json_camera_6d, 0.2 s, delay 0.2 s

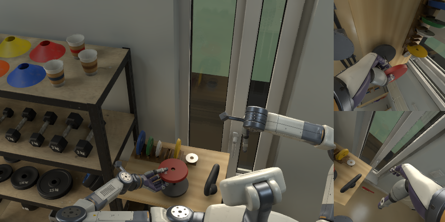R 299 101 1402, 3 74 67, 24 -65 72, 96, tips 15 -12 123, 21 106 124, 4 106 125, -13 107 122, -28 104 102. L -6 261 1608, 86 -42 28, -9 -67 -74, 6, tips 15 -36 124, 21 -57 126, 3 -57 124, -13 -55 122, -28 -53 109. Base. Camera 1408, -3 -74 -67
{"right": {"position": [0.299, 0.101, 1.402], "rotation": [-0.970, -0.143, 0.197, 0.242, -0.652, 0.719], "gripper": 0.096, "thumb": [0.015, -0.012, 0.123], "index": [0.021, 0.106, 0.124], "middle": [0.004, 0.106, 0.125], "ring": [-0.013, 0.107, 0.122], "little": [-0.028, 0.104, 0.102]}, "left": {"position": [-0.006, 0.261, 1.608], "rotation": [-0.497, -0.615, 0.612, -0.086, -0.667, -0.740], "gripper": 0.006, "thumb": [0.015, -0.036, 0.124], "index": [0.021, -0.057, 0.126], "middle": [0.003, -0.057, 0.124], "ring": [-0.013, -0.055, 0.122], "little": [-0.028, -0.053, 0.109]}, "base": [0.000, 0.000, 0.000]}

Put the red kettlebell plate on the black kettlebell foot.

{"right": {"position": [0.299, 0.101, 1.401], "rotation": [-0.970, -0.144, 0.196, 0.242, -0.653, 0.718], "gripper": 0.096, "thumb": [0.015, -0.012, 0.123], "index": [0.021, 0.106, 0.124], "middle": [0.004, 0.106, 0.125], "ring": [-0.013, 0.107, 0.122], "little": [-0.028, 0.104, 0.102]}, "left": {"position": [-0.002, 0.266, 1.617], "rotation": [-0.495, -0.621, 0.608, -0.058, -0.674, -0.736], "gripper": 0.000, "thumb": [0.019, -0.079, 0.099], "index": [0.019, -0.025, 0.108], "middle": [0.005, -0.047, 0.120], "ring": [-0.012, -0.050, 0.119], "little": [-0.027, -0.052, 0.109]}, "base": [0.000, 0.000, 0.000]}
